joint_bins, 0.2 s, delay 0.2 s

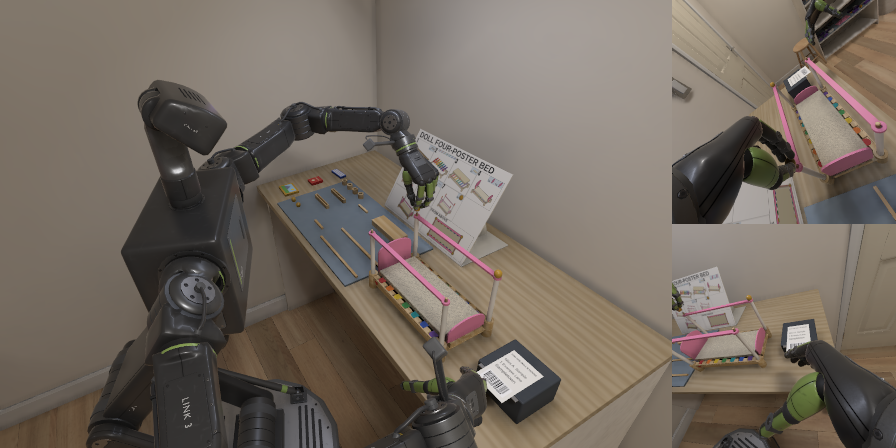R joints 53 78 -55 99 -57 55 -165, 448 -287 180, -25 71 -66, 97 18 -18, 96, tips 15 -12 123, 21 106 124, 4 106 125, -13 107 122, -28 104 102. L joints 102 53 -95 86 117 -61 -34, 539 207 233, 2 -3 -100, -46 89 -4, 5, tips 16 -35 124, 23 -53 125, 6 -56 126, -10 -40 63, -21 -39 57. Torso joints 350. Base. Camera 271 -718 839, 4 82 -57, 99 -10 -7

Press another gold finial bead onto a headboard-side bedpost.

128 128 128 128 128 128 128 255 128 128 128 128 128 128 128 128 128 128 128 128 128 128 128 128 128 128 128 128 128 128 0 128 128 128 128 128 128 128 128 128 128 128 128 128 128 128 128 128 128 128
